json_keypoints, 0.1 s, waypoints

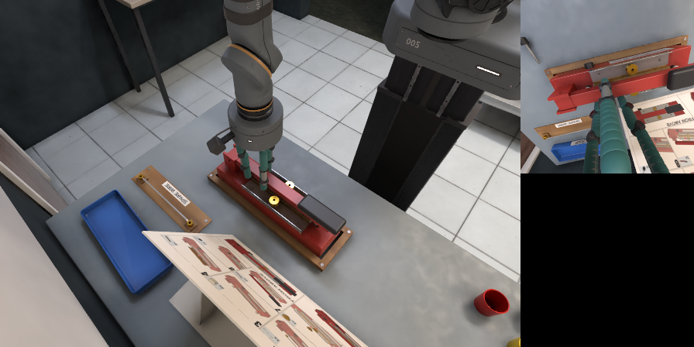R 432 -163 102, -1 1 -100, -50 87 1, 41. Base. Camera 724 129 665, -42 -42 -80, -68 74 -3
{"arm": {"points": [433.2, -164.1, 221.9, 447.7, -189.7, 101.6, 417.3, -136.6, 102.2]}, "base": [0.0, 0.0, 0.000]}

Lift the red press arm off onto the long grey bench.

{"arm": {"points": [431.1, -164.1, 252.0, 442.1, -184.8, 131.7, 417.8, -141.5, 132.3]}, "base": [0.0, 0.7, 0.000]}
